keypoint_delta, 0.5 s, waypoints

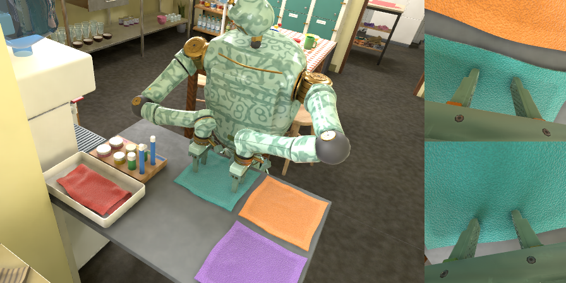R 36 799 944, 1 100 0, -51 0 -86, 50. L 183 800 850, 1 100 0, -50 1 -87, 49. Base. Camera 816, 6 58 81, 99 -11 0

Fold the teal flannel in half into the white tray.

R500504500 L500504501501499499501499499 B500500500
